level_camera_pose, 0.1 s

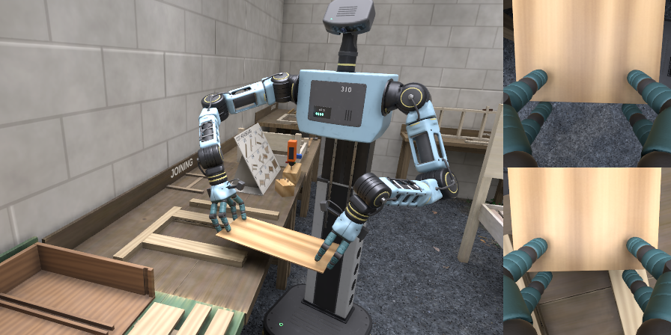R -43 494 951, 33 93 -19, -50 0 -87, 75, tips 19 -46 131, 19 46 131, -19 46 131, -19 -46 131. L 237 494 792, -33 93 18, 49 1 87, 76, tips 19 46 131, 19 -46 131, -19 -46 131, -19 46 131. Base. Camera 1376, 1 31 95, 100 -4 0
R489624488533593481450500413075t500500500i500500500m500500500r500500500 L559624448467593518549501587076t500500500i500500500m500500500r500500500 B500500500

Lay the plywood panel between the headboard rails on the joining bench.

R498621490534593484459500409075m500500501r500500501 L571621457465593516540500591076t500500499
